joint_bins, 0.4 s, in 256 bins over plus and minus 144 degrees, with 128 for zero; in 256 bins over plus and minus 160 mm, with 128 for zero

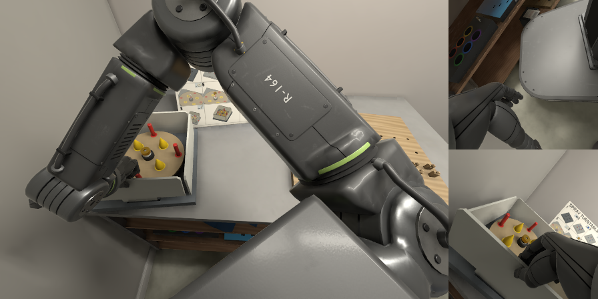R joints 118 -5 -119 109 79 -81 140, 431 58 969, 6 1 -100, 90 -44 5, 0, tips 12 32 104, 19 45 105, 5 44 105, -8 36 47, -19 35 42. L joints 13 35 -106 61 -12 -19 65, 110 258 432, -30 35 -89, -57 68 46, 81, tips 13 10 103, 18 -89 104, 3 -90 105, -11 -90 102, -24 -88 86. Torso joints 713. Base. Head -32 52. Camera 116 -38 1376, 52 -33 -79, -53 -85 0

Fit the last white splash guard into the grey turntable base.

128 128 128 128 128 128 128 0 128 128 128 128 128 128 128 128 128 128 128 128 128 128 128 128 128 128 128 128 128 128 255 128 128 128 128 128 128 128 128 128 128 128 128 128 128 128 128 128 128 128 128 128
